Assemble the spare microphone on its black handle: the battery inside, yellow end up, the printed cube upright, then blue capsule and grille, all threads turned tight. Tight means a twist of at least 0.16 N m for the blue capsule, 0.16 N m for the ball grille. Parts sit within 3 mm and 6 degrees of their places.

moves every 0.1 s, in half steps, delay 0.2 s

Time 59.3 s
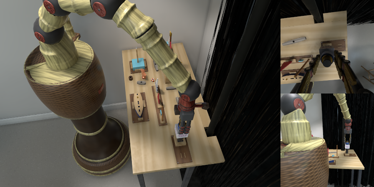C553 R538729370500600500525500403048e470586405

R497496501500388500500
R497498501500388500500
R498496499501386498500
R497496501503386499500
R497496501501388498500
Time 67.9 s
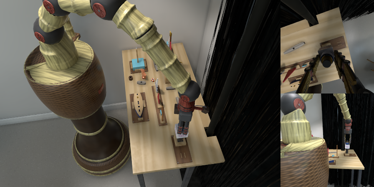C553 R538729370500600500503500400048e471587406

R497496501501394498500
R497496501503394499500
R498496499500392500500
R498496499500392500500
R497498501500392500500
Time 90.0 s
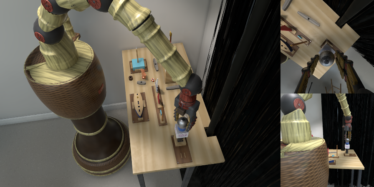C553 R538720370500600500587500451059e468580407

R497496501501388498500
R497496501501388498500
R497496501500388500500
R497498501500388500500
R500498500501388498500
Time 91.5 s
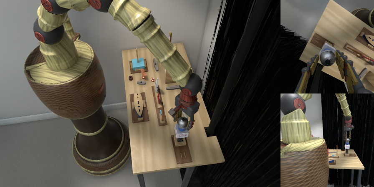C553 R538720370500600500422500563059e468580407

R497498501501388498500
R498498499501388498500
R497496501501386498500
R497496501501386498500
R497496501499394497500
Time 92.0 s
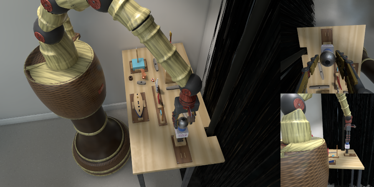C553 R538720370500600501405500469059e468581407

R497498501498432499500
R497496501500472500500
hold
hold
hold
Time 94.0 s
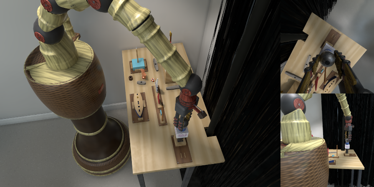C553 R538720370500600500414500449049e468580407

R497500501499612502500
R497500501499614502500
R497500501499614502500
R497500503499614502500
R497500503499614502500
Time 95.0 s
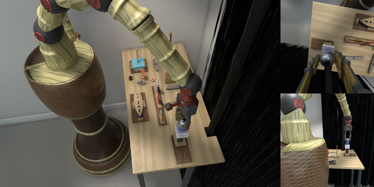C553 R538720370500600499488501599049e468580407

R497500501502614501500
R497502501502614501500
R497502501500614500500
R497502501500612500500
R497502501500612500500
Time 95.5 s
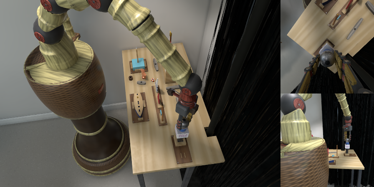C553 R538720370500600499577501563049e468581407

R497502501500614500500
R497502501500614500500
R497502501500614500500
R497502501500614500500
R497502501500614500500
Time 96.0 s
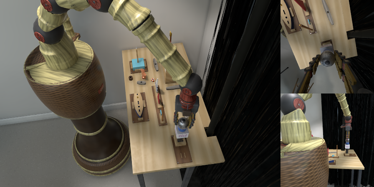C553 R538720370499600500595500470049e468581407

R497502501500614500500
R497502501500614500500
R497502501500612500500
R497502501500612500500
R497502501500614500500
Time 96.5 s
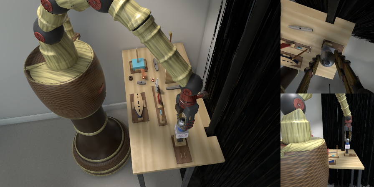C553 R538720370499600500527500404049e468581407

R496502500500590500500
R496502500500548500500
hold
hold
hold
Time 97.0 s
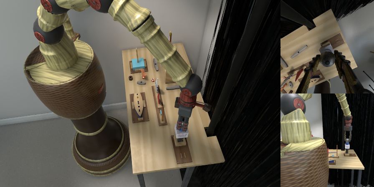C553 R538720370500600500467500406049e468581407

R497500501500500500510
R497500501500500500509
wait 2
R497496501
hold
R497496501500474500500
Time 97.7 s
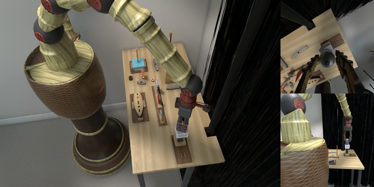C553 R538721370500600500466500406058e468581407

R497496501501432498500
R497494501501400498500
R497494501501390498500
R497494501501388498500
R497496501501386498500
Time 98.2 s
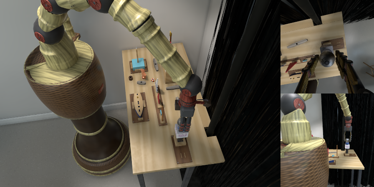C553 R538720370500600500505500400058e468581407

R498496499501386498500
R498496499500386500500
R497496501500388500500
R497496501501388498500
R497496501501388498500
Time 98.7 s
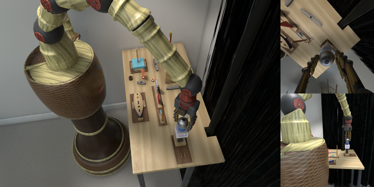C553 R538720370499600500591501459058e468581407

R497496501501386498500
R497498501500386500500
R497498501500388500500
R497498501501388498500
R498496499501386498500
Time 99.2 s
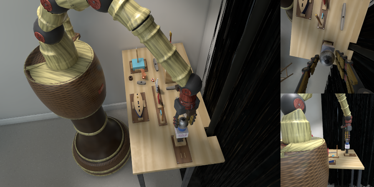C553 R538720370500600500584501554058e468581407

R498496499501386498500
R497496501500388500500
R497496501500388500500
R499496502501386498500
R499496502501386498500
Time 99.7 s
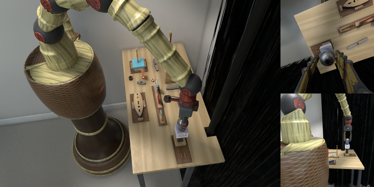C553 R538720370500600500501500600058e468581407

R497496501501388498500
R497498501501388498500
R498498499501388498500
R498498499501386498500
R497496501500386500500
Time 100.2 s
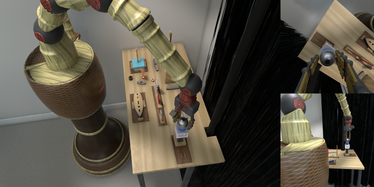C553 R538720370500600500417500555058e468581407

R497496501500386500500
R497496501501388498500
R497496501501388498500
R497496501501388498500
R497496501501410498500
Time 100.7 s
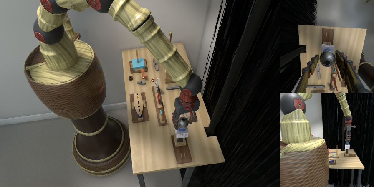C553 R538720370500600500408500460058e468581407

R497496501501452498500
Re518502492
hold
hold
hold
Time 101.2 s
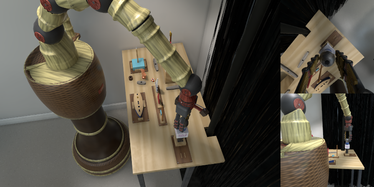C553 R538720370500600500440500420058e468580407

R497498501500500500460
R497496501500500500460
R497496501500500500460
hold
R497498501500500500460
R497498501500500500460
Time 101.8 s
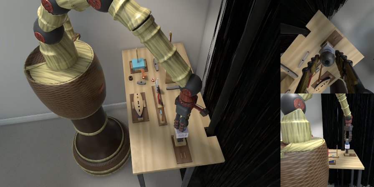C553 R538720370500600501439500421054e468580407

R497498501500500500490
R497498501500500500490
R497498501500508500490
R497498501500544500500
R497500501499584502500
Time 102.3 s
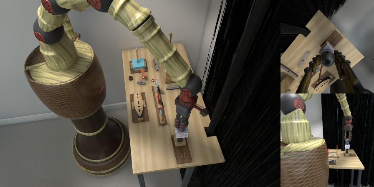C553 R538720370500600500438500422049e468580407

R497500501499608502500
R497500501499614502500
R497500501499614502500
R497500501499614502500
R497502501499612502500
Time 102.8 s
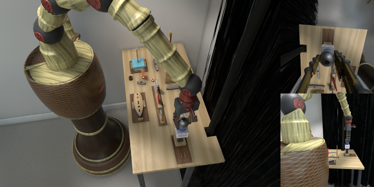C553 R538720370500600500400500497049e468580407

R497502501499612502500
R497502501499614502500
R497502501499614502500
R497502501499614502500
R497502501500614500500
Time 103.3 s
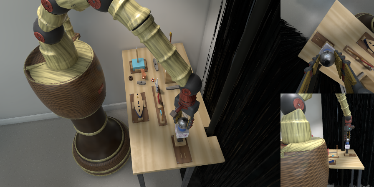C553 R538720370500600499443501582049e468580407

R497502501500614500500
R496502500502612501500
R497502501502612501500
R497502501502614501500
R497502503500614500500
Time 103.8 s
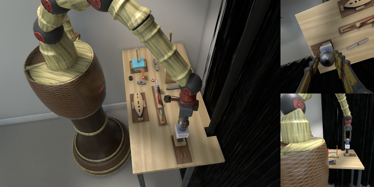C553 R538720370500600499537501593049e468580407

R497502503500614500500
R497502501500614500500
R497502501502614501500
R497502501500614500500
R497502501500614500500
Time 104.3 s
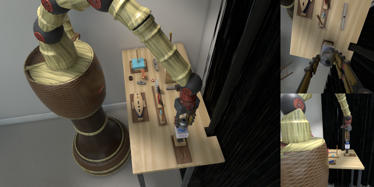C553 R538720370499600499596501529049e468581407

R497502501500614500500
R497502501500614500500
R497502501500612500500
R497502501500612500500
R497502501500614500500
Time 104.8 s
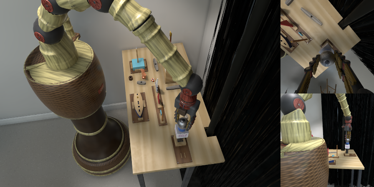C553 R538720370499600500570501428049e468581407

R497502501500614500500
R496502500498614499500
R496502500498606499500
R497502501500570500500
hold
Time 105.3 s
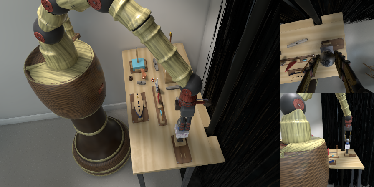C553 R538720370500600500479500402049e468581407

hold
R497502501500500500500
Re510504495
hold
hold
hold
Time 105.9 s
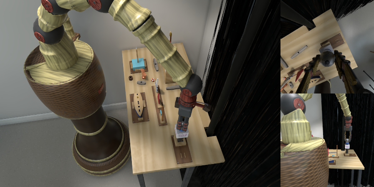C553 R538720370500600500467500406049e469581406

R496502500500498500510
hold
hold
R497502501500500500500
hold
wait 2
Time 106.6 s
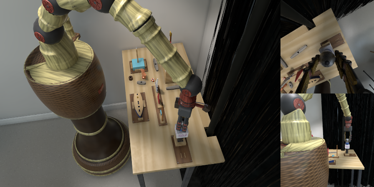C553 R538721370499600500467500406059e469581406

hold
R497494501500478500500
R497496501501442498500
R497496501501414498500
R497496501501402498500
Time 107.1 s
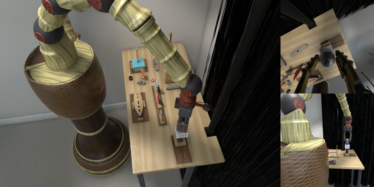C553 R538721370500600500484500401059e469581406

R497494501500400500500
R497494501500400500500
R497496501501402498500
R497496501501402498500
R496498500501402498500
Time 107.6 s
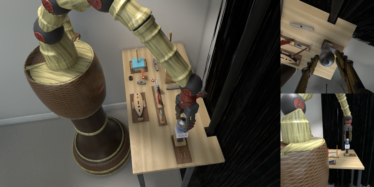C553 R538720370500600500565500424059e468580407

R498496499500400500500
R498498499500422500500
R499496502500460500500
R497498501500488500500
R497496501
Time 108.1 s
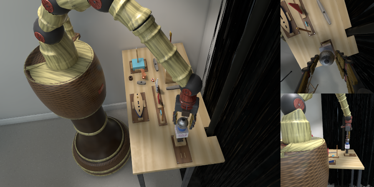C553 R538720370500600500599500484059e468580407

hold
R497496501500502500460
R497496501500502500460
R497496501500500500460
hold
R497498501500500500460
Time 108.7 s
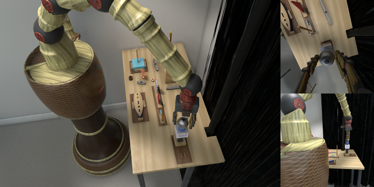C553 R538720370499600500599501484056e468580407

R497498501500500500490
R497498501500500500490
R497498501500500500490
R497498501500508500500
R497498501500546500500
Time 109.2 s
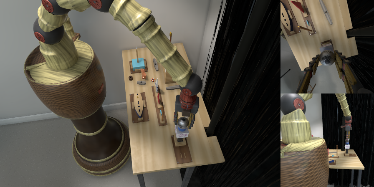C553 R538720370499600500599501484049e468580407

R497500501500590500500
R497500501500614500500
R497500501500614500500
R497500501500598500500
R497500501500580500500
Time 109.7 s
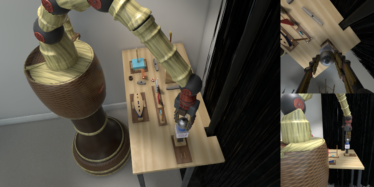C553 R538720370500600500572500430049e468580407

R499500502500560500500
R499500502500544500500
R498500499499526502500
hold
hold
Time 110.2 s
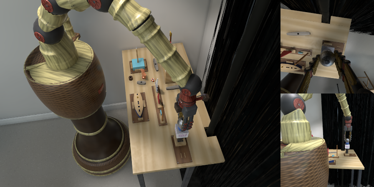C553 R538720370500600500526500403049e468581407

hold
R497500501500506500531
hold
hold
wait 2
R498496499
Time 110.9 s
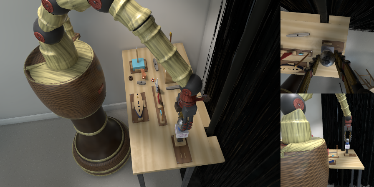C553 R538720370499600500523500403050e469581407

hold
hold
hold
hold
R497492501
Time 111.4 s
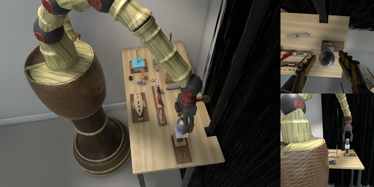C553 R538721370499600500521500402080e468581407

R497480501
R497460501
R497438501
R499424502
R500418500
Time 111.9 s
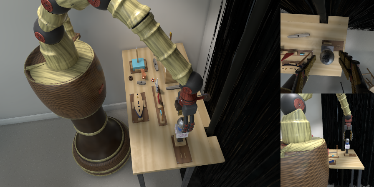C553 R538716370499600500521500402080e467579407

R500430500
R498450499
R497472501
hold
hold
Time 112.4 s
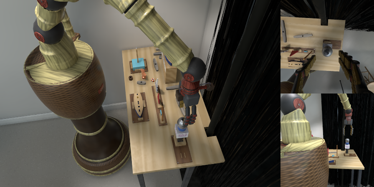C553 R538700370500600500521500402080e462569410

hold
hold
hold
hold
hold
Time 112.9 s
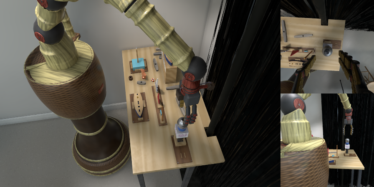C553 R538699370499600500521500402080e462569410

hold
hold
hold
hold
hold
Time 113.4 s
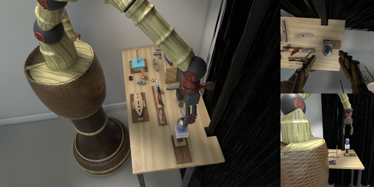C553 R538699370499600500521500402080e462569410

done
